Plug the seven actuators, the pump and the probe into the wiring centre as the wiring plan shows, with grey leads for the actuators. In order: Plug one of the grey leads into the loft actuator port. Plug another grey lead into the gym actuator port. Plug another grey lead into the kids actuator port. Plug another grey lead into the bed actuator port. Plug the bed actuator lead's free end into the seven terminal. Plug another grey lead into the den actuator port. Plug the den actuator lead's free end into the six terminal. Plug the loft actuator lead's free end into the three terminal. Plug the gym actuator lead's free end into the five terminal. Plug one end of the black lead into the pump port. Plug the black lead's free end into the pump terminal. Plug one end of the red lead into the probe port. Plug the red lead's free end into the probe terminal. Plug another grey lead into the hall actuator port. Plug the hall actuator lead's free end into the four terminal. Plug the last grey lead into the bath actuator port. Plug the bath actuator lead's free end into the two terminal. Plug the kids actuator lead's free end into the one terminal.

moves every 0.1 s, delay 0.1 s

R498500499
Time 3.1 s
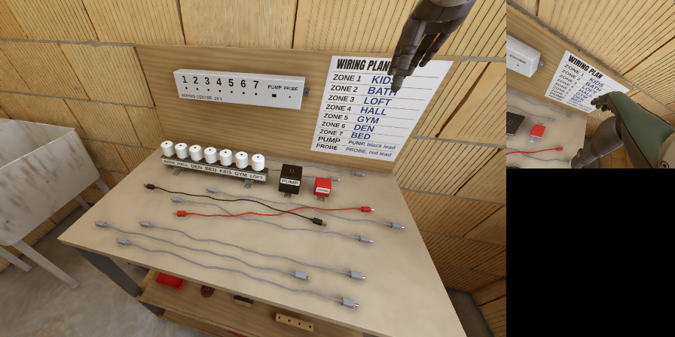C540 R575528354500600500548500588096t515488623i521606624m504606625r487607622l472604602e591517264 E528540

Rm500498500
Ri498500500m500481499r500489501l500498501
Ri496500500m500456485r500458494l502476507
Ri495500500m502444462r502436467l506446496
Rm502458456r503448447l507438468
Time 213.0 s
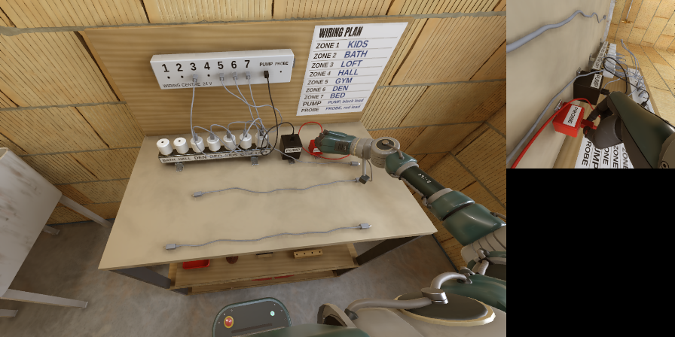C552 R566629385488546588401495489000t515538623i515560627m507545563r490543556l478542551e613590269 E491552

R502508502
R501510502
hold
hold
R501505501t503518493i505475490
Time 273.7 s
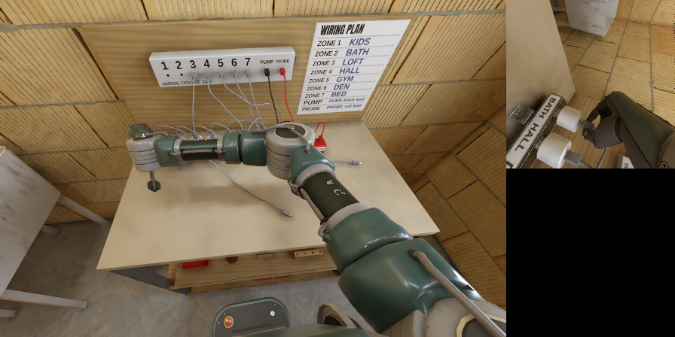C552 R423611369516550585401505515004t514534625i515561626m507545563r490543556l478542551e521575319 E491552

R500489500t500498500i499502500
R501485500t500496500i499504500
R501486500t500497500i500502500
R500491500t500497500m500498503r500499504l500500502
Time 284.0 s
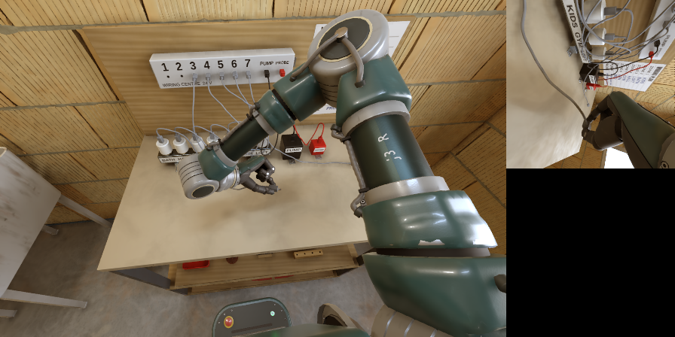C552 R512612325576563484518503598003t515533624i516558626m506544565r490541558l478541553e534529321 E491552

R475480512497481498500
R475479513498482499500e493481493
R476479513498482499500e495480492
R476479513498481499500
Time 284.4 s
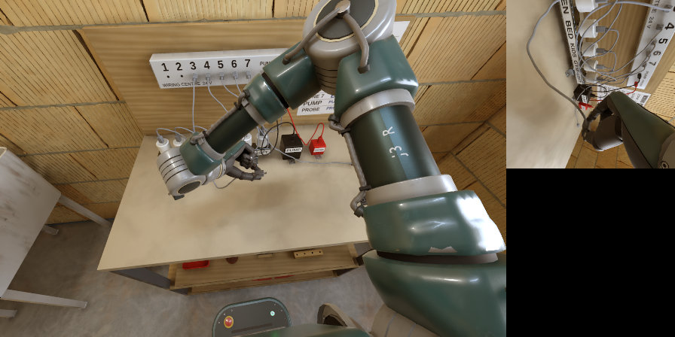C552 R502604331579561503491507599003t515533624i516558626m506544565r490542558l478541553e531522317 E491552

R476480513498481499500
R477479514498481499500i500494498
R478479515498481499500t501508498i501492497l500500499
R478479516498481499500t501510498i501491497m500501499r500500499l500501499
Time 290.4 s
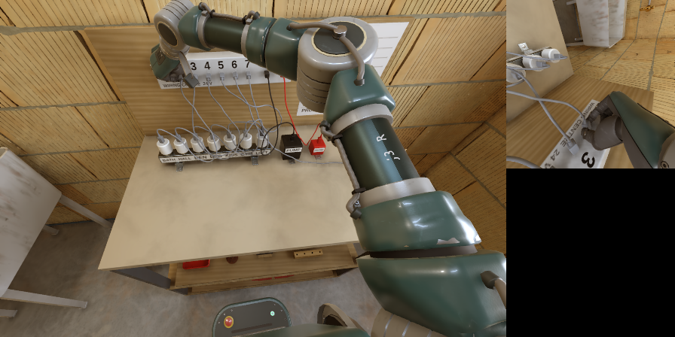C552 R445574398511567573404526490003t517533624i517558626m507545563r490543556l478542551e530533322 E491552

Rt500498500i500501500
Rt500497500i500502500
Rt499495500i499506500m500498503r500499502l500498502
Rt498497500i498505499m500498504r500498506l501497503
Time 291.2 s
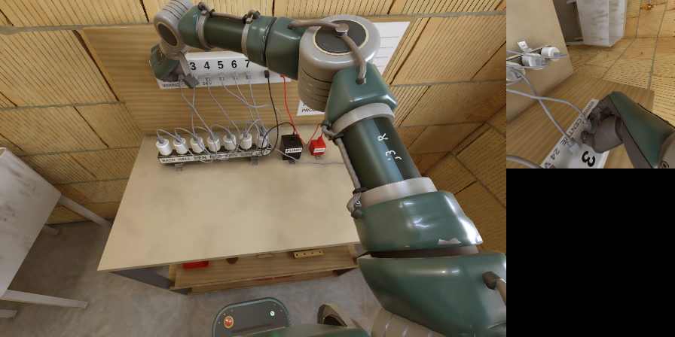C552 R445574398511567574404526490011t515528624i515566626m507543571r490541562l479539556e530533321 E491552

Rm500500502r500500502l500500502
Rm500500502r500500502
R499500498r500500502l501500502
Rm499501501
R499496491t500496500i500504500r500499501
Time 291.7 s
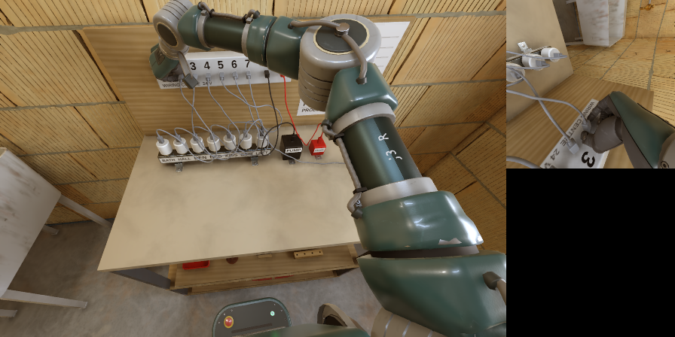C552 R445574398511567574404526491011t515528624i515565625m507543573r490541565l479539559e530533321 E491552

R499488479r500499501e507485497
R505481468499501501500e517477495
R515479462497502502500e529476494
R527481462496504504500e540479493
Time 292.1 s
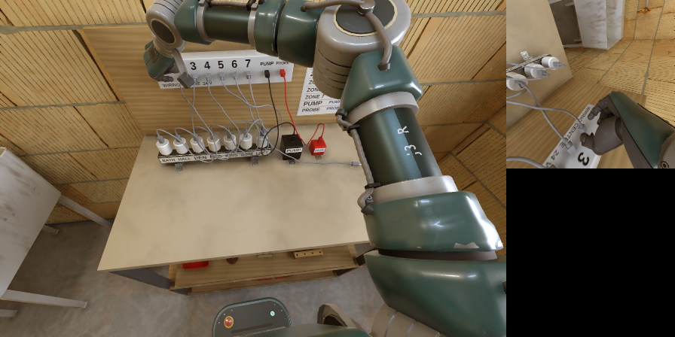C552 R448568387510568572403524491017t515525624i515569625m506544574r490540566l479539559e538524319 E491552

R537484465494505506500e548483492
R543488466493506507500e552488490
R545489467493507506500e552491487
R546493468494508505500e550494485
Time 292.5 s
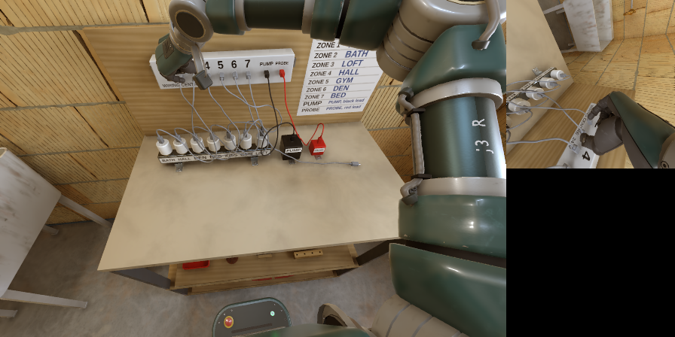C552 R464563372509575566401515497017t515525624i515569625m506544574r490540566l479539559e559518314 E491552

R546498470494509505500e549498483
R547505472495510504500e547501481
R548509475496511503500e545504480
R548513477497512502500e542506479
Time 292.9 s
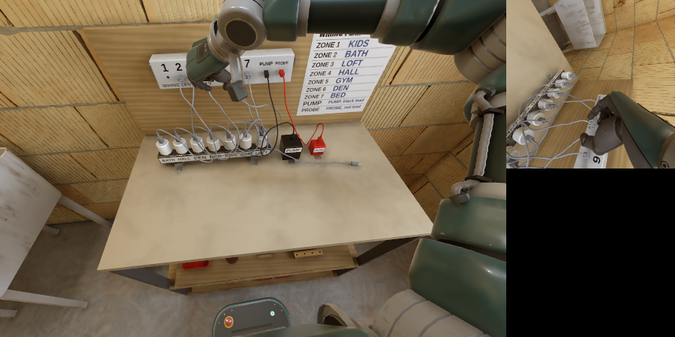C552 R484564361513580559401508510017t515525624i515569625m506544574r490540566l479539559e579517306 E491552

R547516478498512501500
R546518479498512500500
R546520480499513500500
R546522481499513500500
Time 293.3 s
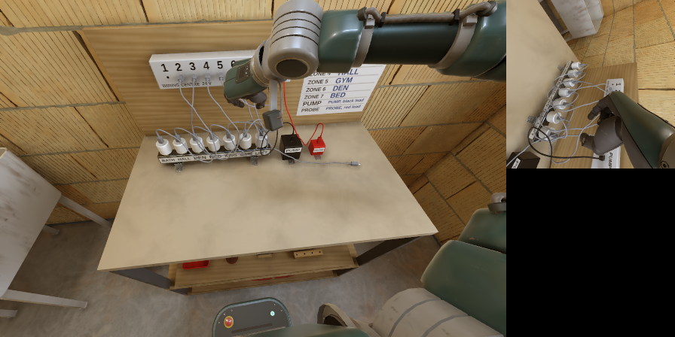C552 R504572352521581554404507527017t515525624i515569625m506544574r490540566l479539559e595522297 E491552

R546524482499513499500e533518475
R546524483499513499500
R545524483500513499500
R545525483500514499500
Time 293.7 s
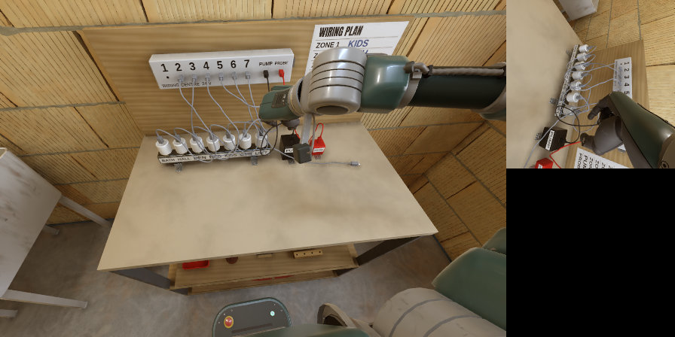C552 R524582345531582549411507545017t515525624i515569625m506544574r490540566l479539559e608531286 E491552

R545525484499514498500
R545525484499513498500
R545525484500513498500
R546525483500513499500
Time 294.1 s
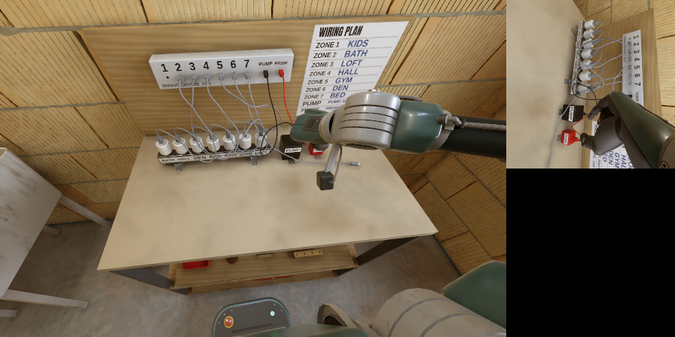C552 R544593338541581541421509561017t515525624i515569625m506544574r490540566l479539559e619544273 E491552

R546525484500514499500
R546525486500514499500
R545526489501515498500
R546526493501516498500
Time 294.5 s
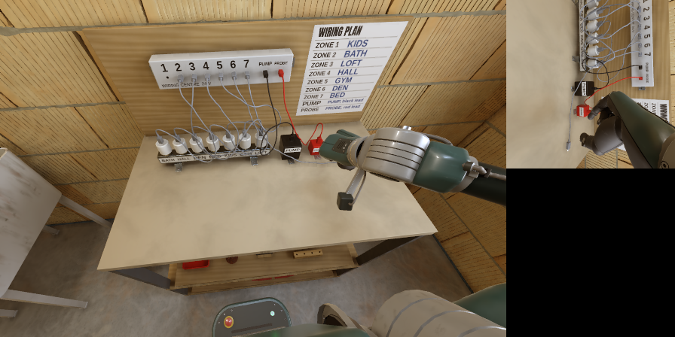C552 R564604333549581532435509576017t515525624i515569625m506544574r490540566l479539559e624556255 E491552

R546526498502518498500
R543525505503519497500
R538524513504519497500
R531520522505518496500
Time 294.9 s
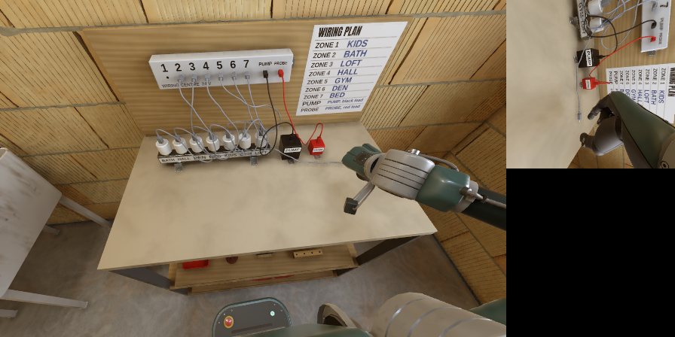C552 R585616336560578519461507592017t515525624i515569625m506544574r490540566l479539559e625559249 E491552

R525518529506518496500
R518514536507518495500
R513512541508518495500
R509511544508517495500
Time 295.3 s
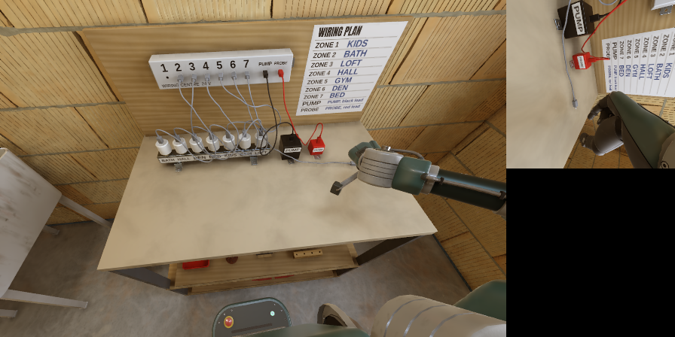C552 R592621348568573511483501599017t515525624i515569625m506544574r490540566l479539559e621553268 E491552

R508512545508517495500
R507517539507515496500
R505526530505511497500
R502531519503506498500
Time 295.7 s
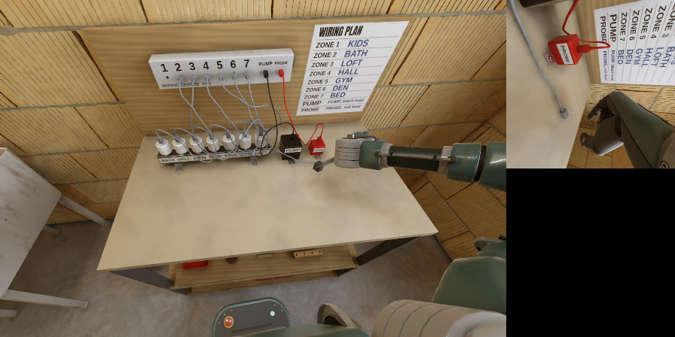C552 R597629364573568502505492600017t515525624i515569625m506544574r490540566l479539559e611553288 E491552

R500531509502502499500e489524513
R499523502e496520504
R501511498
R499501499
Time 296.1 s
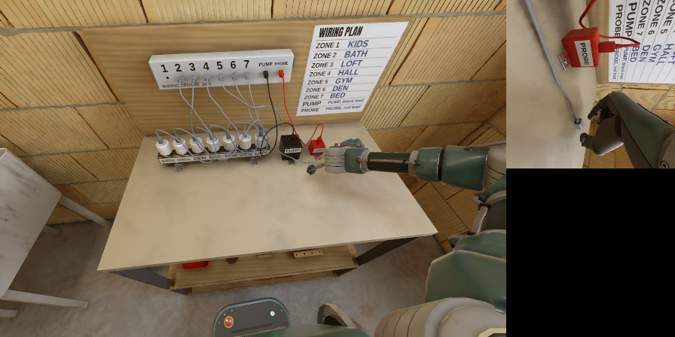C552 R597639367574567502506491599017t515525624i515569625m506544574r490540566l479539559e607560292 E491552

hold
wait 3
R499499500
R500498501
hold
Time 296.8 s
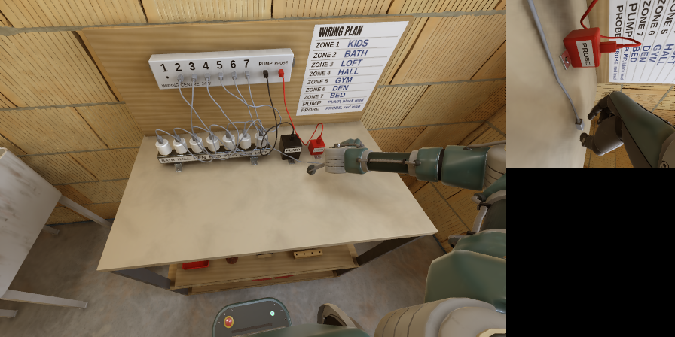C552 R597639367574567502506490599017t515525624i515569625m506544574r490540566l479539559e607560292 E491552

R499499499
hold
R499501499499500500500t500502500i500498500
R499506500495501499500t500505500i500496500
R499511500491501498500i500496500
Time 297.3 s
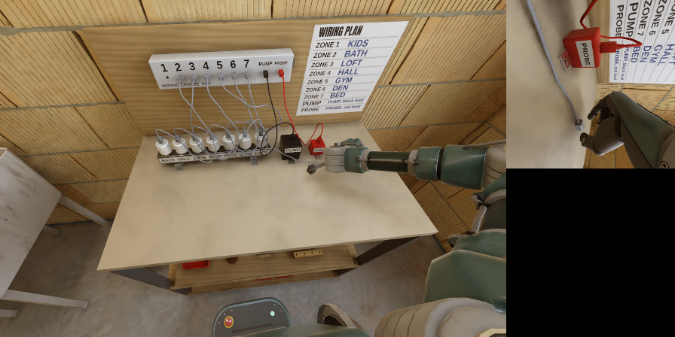C552 R597640368574567498507495600013t515527624i516566625m506544574r490540566l479539559e606560293 E491552

R499511500493501499500t500504500i500495500
R500508499496500500500t500504500i500495500
R500504498499500500500i500495500
Rt500503500i500495500
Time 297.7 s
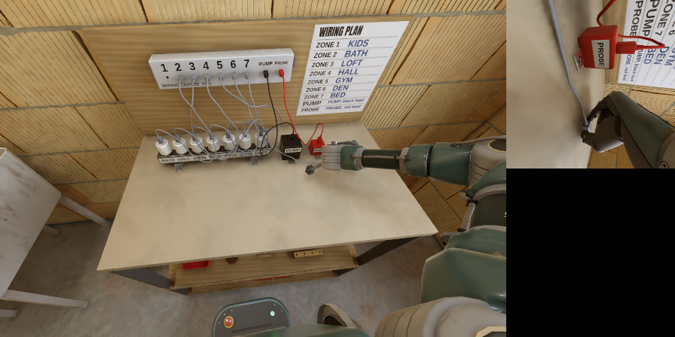C552 R597643368575566495507500600007t515531624i515563626m506544574r490540566l479539559e605561295 E491552

Rt500504500i501494500
Rt500504500i501493499
R500501498t500504500i501492499
Rt500502499i501493498
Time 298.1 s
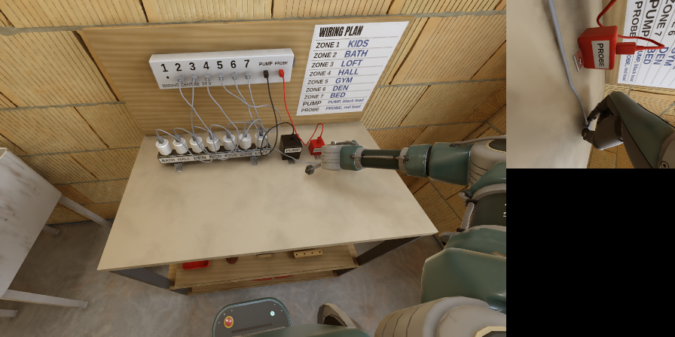C552 R597643368575566495507500600003t515534625i515560627m506544574r490540566l479539559e605561296 E491552

R500499498t501508497i502487496m500500498r500500498l500500499
R500487497t501514495i503482493m501500497r500500497l500500497
R499472496t502516495l501500497
R496460489499498500500t501511497i502489497m500500497r500500497e513482486
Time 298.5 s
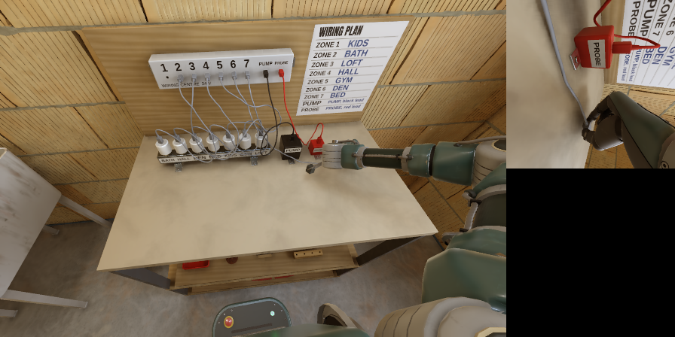C552 R597638367575566494507500600002t515534624i516557626m507544571r490540563l479539557e606559293 E491552

R491458479497495499500t501507498i501494498m500500497r500500497l501501497
R485471464494491499500t501508498i501493498m500500497
R481488453492489499500t501509498i501491497m500500497r500500497
R479498447492488499500t501511497i502489496m500500497r500501497l500500498
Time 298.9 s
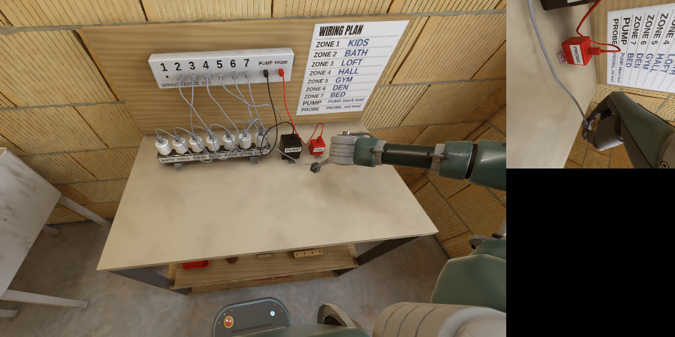C552 R591626352576565499494509599002t515534624i516558626m506544567r490540560l479540554e614554284 E491552

R476500447492487499500t501512496i502488496m500500497l500500498
R470496451491485499500t501513495i502487495m500500497r500501498
R463490458491484499500t502515495i502486495m500500497r500501498l500501499e505498491
R456484469492483499500l500501499e500495503
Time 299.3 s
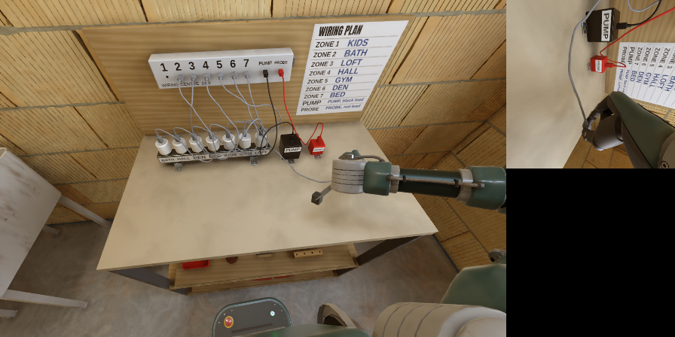C552 R580624335576565507475519595002t515534624i516558626m507544564r490541557l479540552e618555276 E491552

R452479480494483500500m500501498r500501499e493492512
R450475491495483500500r499501499l500501499e489490521
R451471498496484500500e484486526
R452470504496485501500t501512497i502488496r499501499e481483527
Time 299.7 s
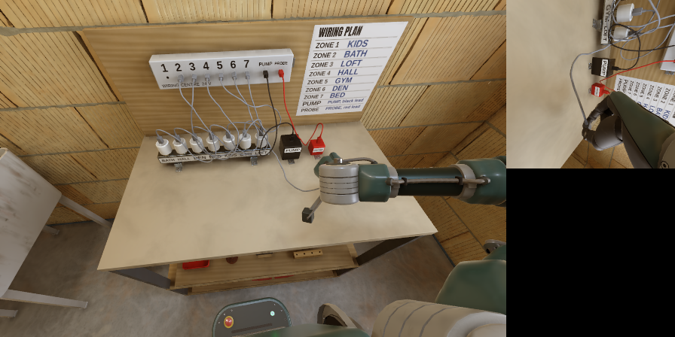C552 R557613331572566522451526583002t515534624i516558626m507545563r490542556l478542551e613550285 E491552

R453470509497486501500t501507498i501492497
R453470512497487501500t501506498i501493498m500499501l500500501
R454470513498487501500m500499502r500500501
R454470514498487501500i501493498
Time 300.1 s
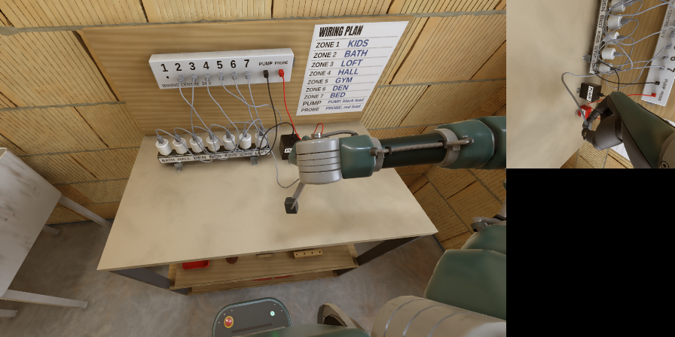C552 R541602336567567532437528572003t515534624i516558626m507545563r489543556l478542551e603543297 E491552

R454470514498487501500r500500501l501499501e475479520
R454471515499487501500e475479518
R453472515499487502500t501507498r500500501e475482516
R453474515499487502500t501509498i501491497e474485515
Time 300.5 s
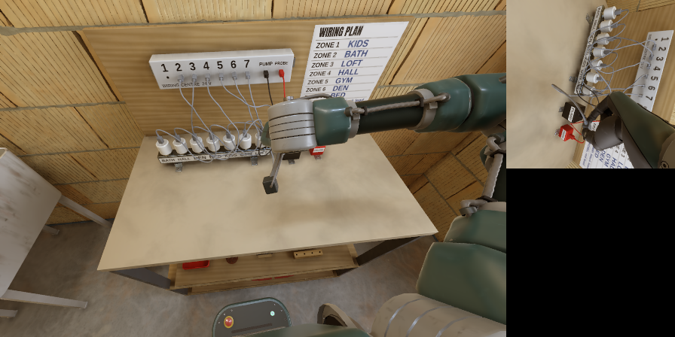C552 R521590343559569542424529559003t515534624i516559626m507544564r490543557l478541552e592534305 E491552

R453475515500487501500t501510497i502489496m500500499r500500499l500501499e473485514
R452477516500487501500t501512497i502488496
R451478516500486501500t501513496i502487496m500501499
R451480516500486501500t502515495i503486495r500501499
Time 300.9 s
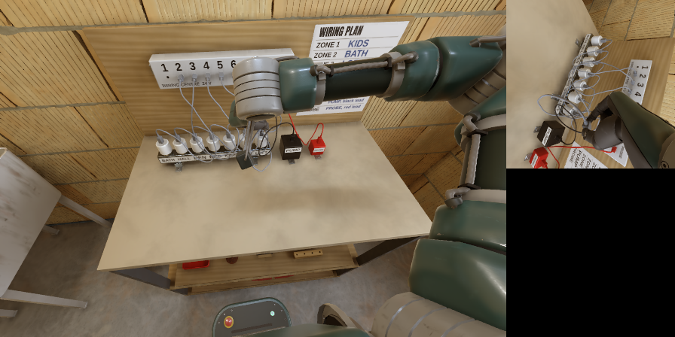C552 R501580350549570552414528543002t515534624i516558626m507545563r490542557l478542551e579528311 E491552

R451481516501487500500t502514495
R450482516502487500500e467493511
R449484516502487501500i501485494e467495510
R449485516502487501500e467498509
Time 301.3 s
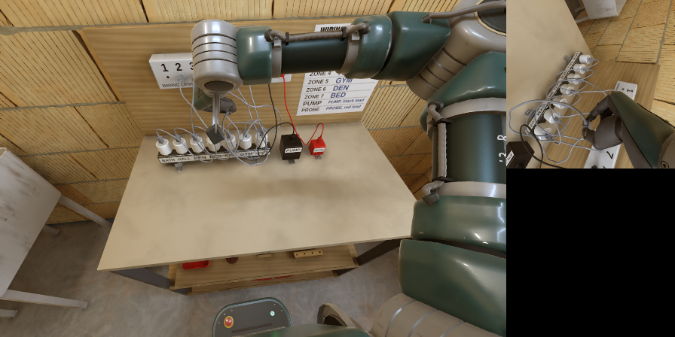C552 R480573358538569561408528526002t515535624i517558626m507545563r490543556l478542551e565525316 E491552

R449487517502487501500e466501509
R449488517502486501500e465503508
R449488517503486501500e464503506
R449488517503487501500
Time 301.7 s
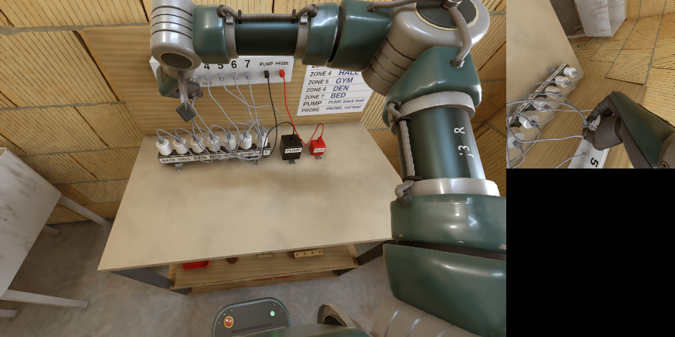C552 R459567366525568569404526509002t515534624i516558626m507545563r490543556l478542551e550526319 E491552

R449489517503487500500
R452491520503487500500
R458494523502489501500
R471501528501492501500
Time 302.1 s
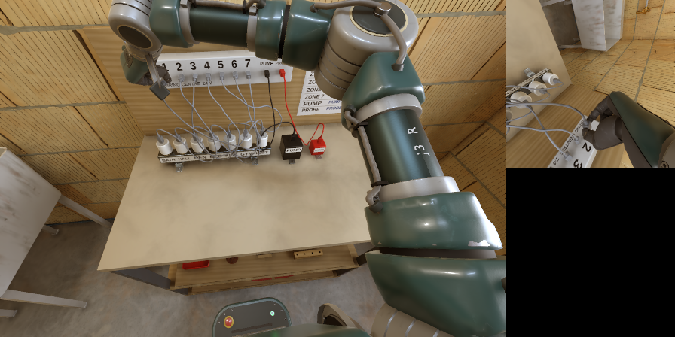C552 R439563375513566574404526493002t515534624i516558626m507545563r490543556l478542551e533529320 E491552

R483507531501495501500
R494510530e482513501
R499509525
R500506514501500500500t502511496i502488496m500500499
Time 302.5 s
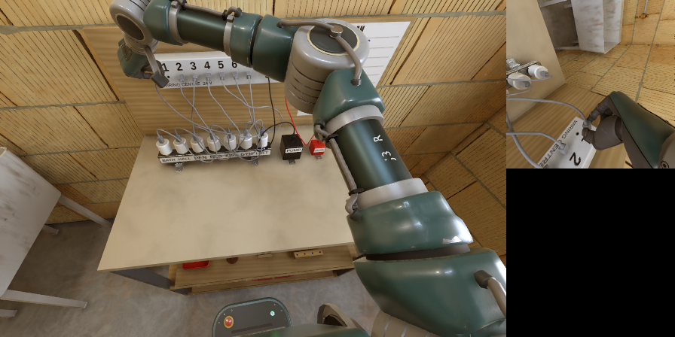C552 R434567389509565575404526489002t515534624i516558626m507545563r490543556l478542551e525534320 E491552

Rt501507498i501493498
Rt502506498i501494498m500499500
Rm500499502r500499501l501500501
hold
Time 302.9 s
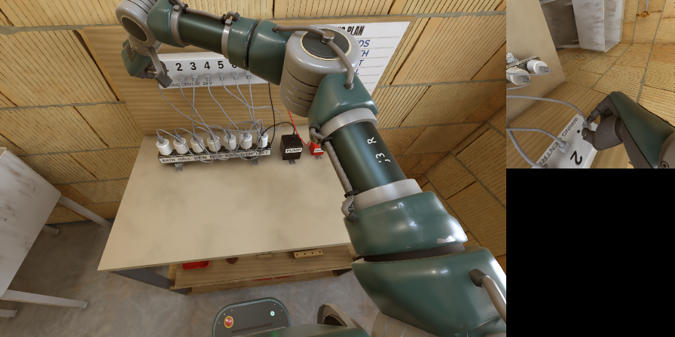C552 R434567389509565576404526489003t516534624i516558626m507545563r490543556l478542551e524535320 E491552

Rt501507498l501499501
hold
hold
R502506500499499500500
R504513502497497500500
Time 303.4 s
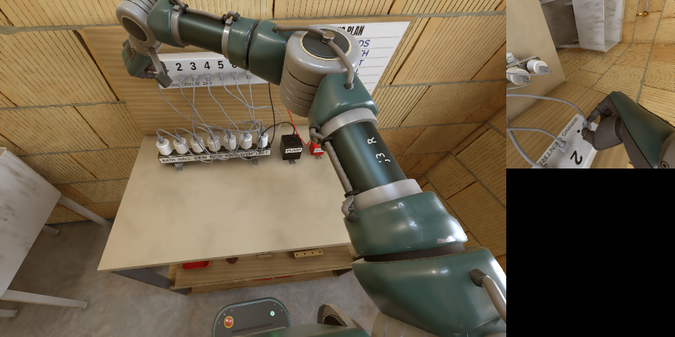C552 R434568389509565576404526489003t516534624i516559626m507544564r490542557l479541552e525536321 E491552

R505516504496497500500
R504513504497498500500
R502508503
R500502504
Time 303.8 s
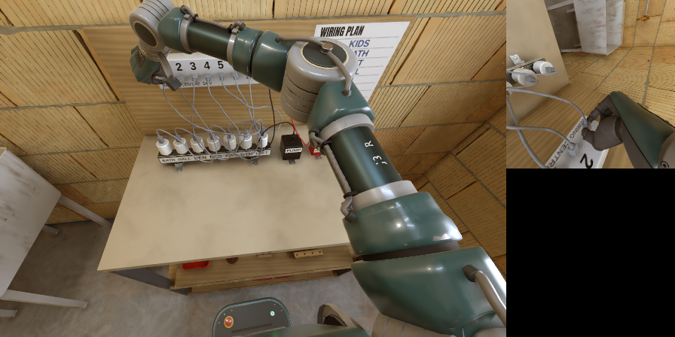C552 R436574392506568573405525485003t516534624i516559626m507544564r490542557l479541552e525540321 E491552

R499499505500499500500
R499499505t500507498m500500501
R499500505
R500500505
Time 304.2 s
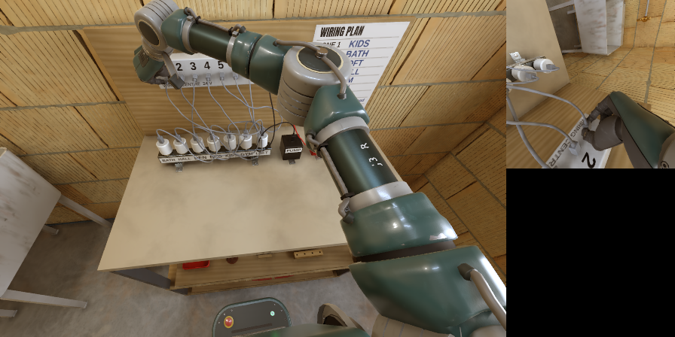C552 R436574394506568573405525483002t516534624i516559626m507544565r490542557l479541552e523541321 E491552

R501500504i501492498
Rt499509498i501491498m500500499
Rt499510498i502489497r500501499l500501499
Rt499511497i502488496m500501498
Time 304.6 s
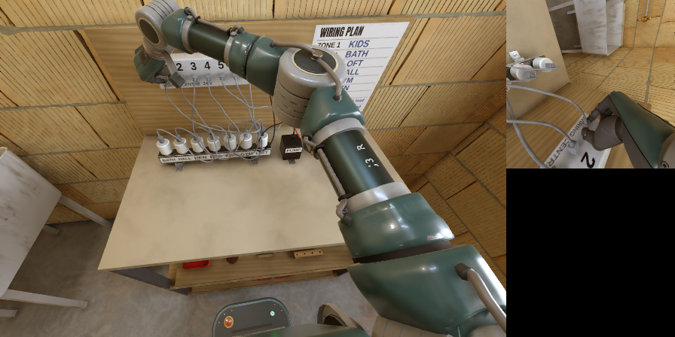C552 R436574395506569573405525483002t517535624i516559626m507544565r490542557l478541552e522541322 E491552

Rt499512496i502486495
Rt499513495i502485494r500500499
hold
hold
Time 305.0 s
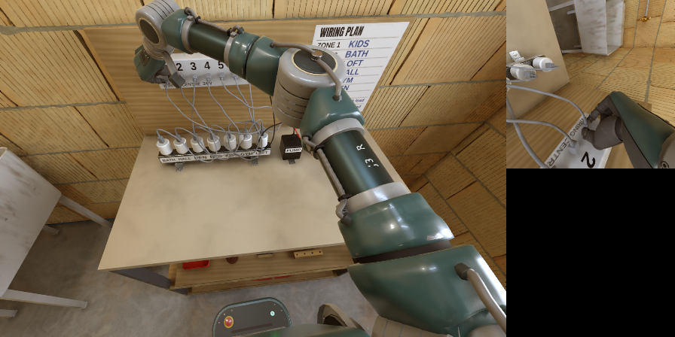C552 R436574395506569573405525483002t517535624i516558626m507545563r490543556l478542551e522541322 E491552

R502500504t499516494i503483493
R502500507t501524490i505475489
R502500510t501525489i505474488
R503501511t500525490
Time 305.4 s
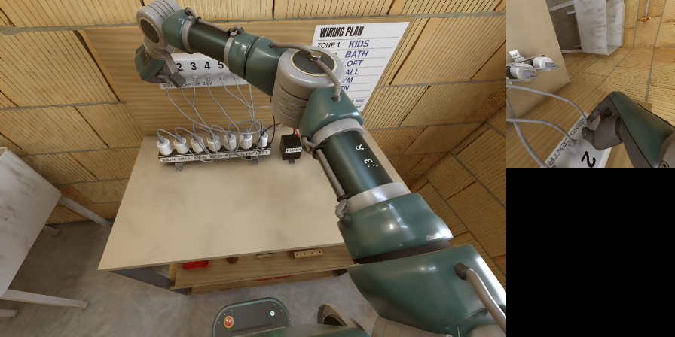C552 R435574397505569572405525483001t518536623i516558625m507545563r490543556l478542551e521542322 E491552

R504501511t499524490
hold
hold
R501500503t499518493i504479492
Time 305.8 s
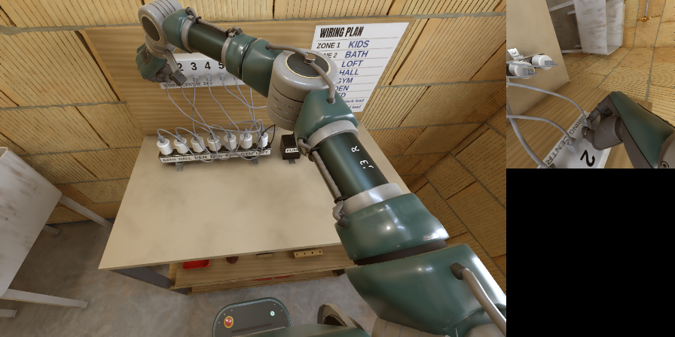C552 R436574398505569572405525483001t518536623i516558626m507545563r490543556l478542551e520542322 E491552

R500500500t499506498i501493498
R500501499t500499500i498500500
Rt499498500i492501499
Rt500498500i497501499
